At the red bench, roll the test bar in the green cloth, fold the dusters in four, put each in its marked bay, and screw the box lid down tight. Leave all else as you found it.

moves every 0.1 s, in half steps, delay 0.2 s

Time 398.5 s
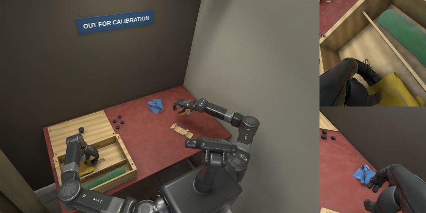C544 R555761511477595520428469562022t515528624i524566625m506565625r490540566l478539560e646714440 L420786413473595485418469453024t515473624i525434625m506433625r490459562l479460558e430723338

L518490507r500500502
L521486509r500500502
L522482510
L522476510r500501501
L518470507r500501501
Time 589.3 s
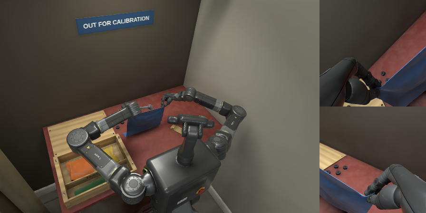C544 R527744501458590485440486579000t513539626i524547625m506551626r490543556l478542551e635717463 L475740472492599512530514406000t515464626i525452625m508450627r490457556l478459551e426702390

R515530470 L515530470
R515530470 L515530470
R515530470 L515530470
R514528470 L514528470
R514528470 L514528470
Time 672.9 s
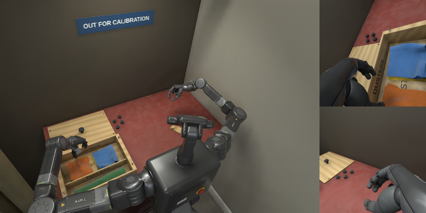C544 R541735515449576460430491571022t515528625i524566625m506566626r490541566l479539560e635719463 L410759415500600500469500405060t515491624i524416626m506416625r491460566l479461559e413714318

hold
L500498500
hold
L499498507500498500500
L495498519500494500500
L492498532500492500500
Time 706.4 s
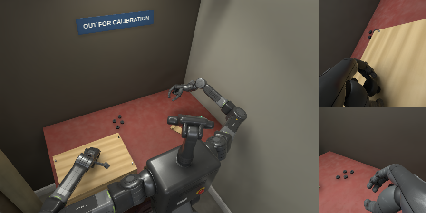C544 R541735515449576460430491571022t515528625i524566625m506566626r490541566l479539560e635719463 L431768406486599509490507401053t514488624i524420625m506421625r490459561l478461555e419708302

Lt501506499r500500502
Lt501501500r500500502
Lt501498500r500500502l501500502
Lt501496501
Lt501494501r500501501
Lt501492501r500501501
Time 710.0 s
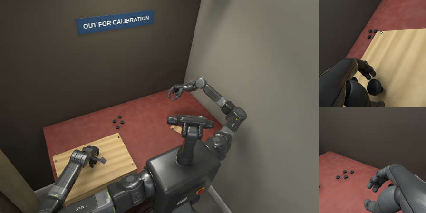C544 R541735515449576460430491571022t515528625i524566625m506566626r490541566l479539560e635719463 L431764405496600502494502400057t516489625i524417625m506417625r490460566l479461559e419708303

L501470513498496496500
L501470519497496497500
L502470532499494498500
L503470544499494498500
L506472556500492500500
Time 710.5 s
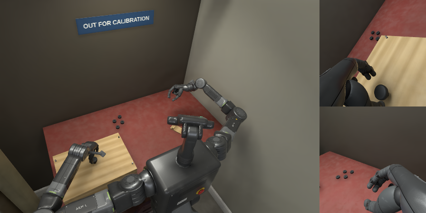C544 R541735515449576460430491571022t515528625i524566625m506566626r490541566l479539560e635719463 L431757407500600500497500400057t516489625i524417625m506417625r490460566l479461559e418709306

L507478562500492500500
L511482572500490500500
L512486575500490500500
L514490581501490502500
L513496581501490502500e493510596
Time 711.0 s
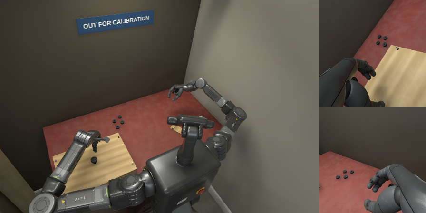C544 R541735515449576460430491571022t515528625i524566625m506566626r490541566l479539560e635719463 L433751423501600499505499400057t516489625i524417625m506417625r490460566l479461559e412714323

L515500583501492502500e498510594
L515502583500492500500e504512592
L516504580502492499500
L514506574503492501500
L514504570501492502500
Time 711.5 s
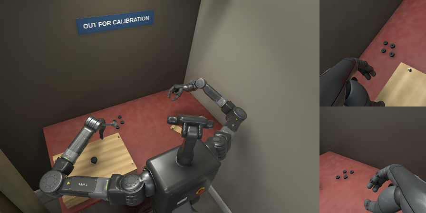C544 R541735515449576460430491571022t515528625i524566625m506566626r490541566l479539560e635719463 L437751445500600499513499401057t516489625i524417625m506417625r490460566l479461559e411718347

L515504565501492502500
L511504558503494501500
L509504548502496499500
L505502528
hold
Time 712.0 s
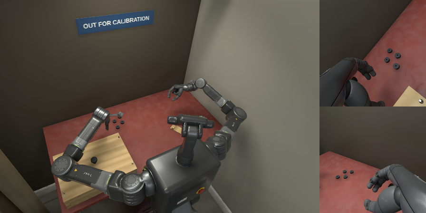C544 R541736515449576459430491571022t515528625i524566625m506566626r490541566l479539560e635719463 L440753463500600500519500402057t516489625i524417625m506417625r490460566l479461559e415721366

hold
hold
hold
hold
L498498496
hold
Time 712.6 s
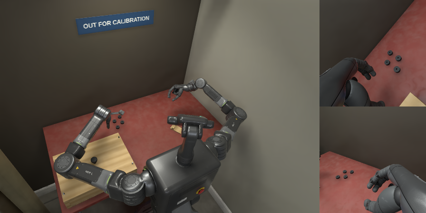C544 R541735515449576460430491571022t515528625i524566625m506566626r490541566l479539560e636719463 L441753466500600500519500402057t516489625i524417625m506417625r490460566l479461559e416721370

hold
L498498496500498500500
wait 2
Lt500501500i500499501
Lt499506500i498493501m499510497
Lt499514500i495485500m499529481
Lt500519499i494484499m499535463
Lt501517498i494486498m500525459
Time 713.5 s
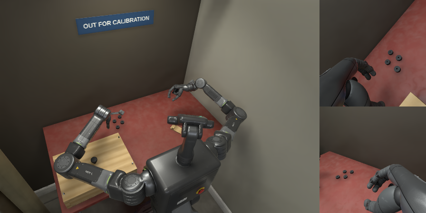C544 R541735515449576459430491571022t515528625i524566625m506566626r490541566l479539560e636719463 L440753466500600500520500402059t515491625i523414626m506419624r490460566l479461559e416721370

Lt500510498i496492498m500509472
Lt500504499m501503487
Lm501502494
Lm501501497
hold
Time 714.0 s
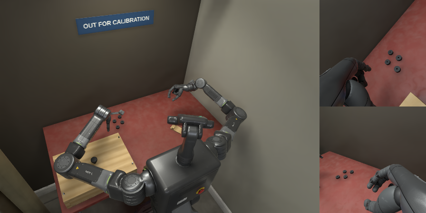C544 R541735515449576459430491571022t515528625i524566625m506566626r490541566l479539560e636719463 L440753466500600500520500402071t515512623i515396624m505455577r490460566l479461559e416721370

L501498497t500494501i500502500
L502502510t500488501i500507501
L505506528t500484501i500511501
L507510543500498500500t500487500i500508499
L508512549t500487500
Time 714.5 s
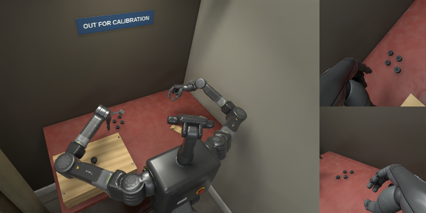C544 R541735515449576460430491571022t515528625i524566625m506566626r490541566l479539560e636719463 L441753467500600500520500402058t515503624i515404627m506456575r490460566l479461559e416721371

L508514555501498502500t500486500i500506499
L510516559503496501500t500493500i500511500
L510518561t500496500i500513500e531500554
L510520561500496500500t500498500i500505500
L509522563501496502500i500504500
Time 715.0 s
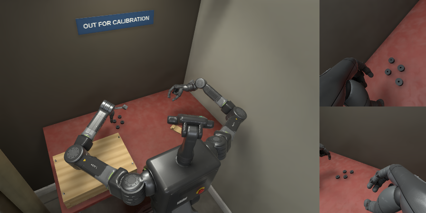C544 R541736515449576459430491571022t515528625i524566625m506566626r490541566l479539560e636719463 L443758482500600500522500403033t515485624i515418625m506456575r490460566l479461559e423723383

L511524563503496501500t500501500
L510528559t500497500i500507500m500500498r500500499l500500499
L510530554502496499500t500499500i500501500m500500499r500500501l500500501
L509532548m500501500r500500501
L509534542m500500501l500500501
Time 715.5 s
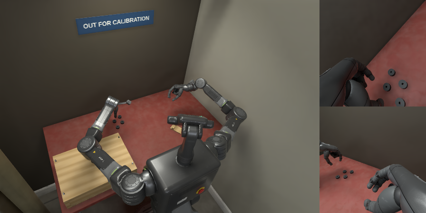C544 R541735515449576459430491571022t515528625i524566625m506566626r490541566l479539560e636719463 L446765498500600500525500403027t515483624i515426625m506456573r490460566l479461559e433723397

L507534536501500502500
L505534533r500500499
L505534528
L506534524
L506530519
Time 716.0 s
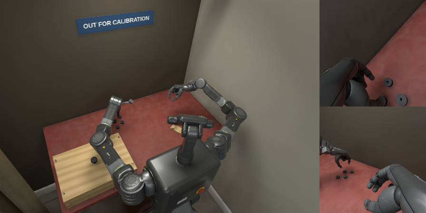C544 R541735515449576460430491571022t515528625i524566625m506566626r490541566l479539560e636719463 L448774509500600499526499403027t515483624i515424625m506456574r490460566l478461560e445725406

L504528516
L504524514
L503520512
L502512506
hold
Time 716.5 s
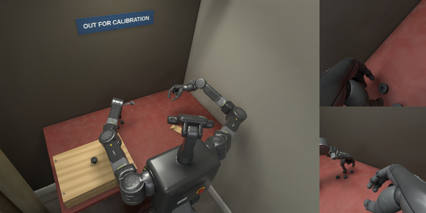C544 R541735515449576460430491571022t515528625i524566625m506566626r490541566l479539560e636719463 L450782515500600499526499403027t515483624i515424625m506456574r490460566l478461560e455727412

L498498496
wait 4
L501496497
hold
hold
hold
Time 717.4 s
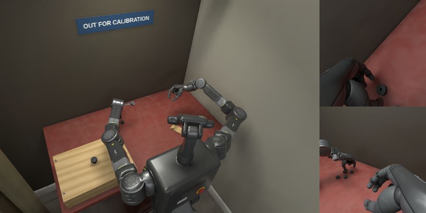C544 R541735515449576459430491571022t515528625i524566625m506566626r490541566l479539560e636719463 L450783516500600500526500403027t515483624i515424625m506456574r490460566l478461560e458727413

L500502496502494499500
L499506498502486499500e509494505
L498512496500482500500
L497512499500478500500
L499516498500476500500
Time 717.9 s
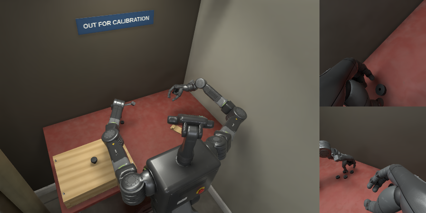C544 R541735515449576459430491571022t515528625i524566625m506566626r490541566l479539560e636719463 L450785516500600500532500405027t515483624i515424625m506456574r490460566l478461560e458727414

L497516497500474500500
L498514496500480500500
L498512496500486500500
L500510496500492500500
L500510496
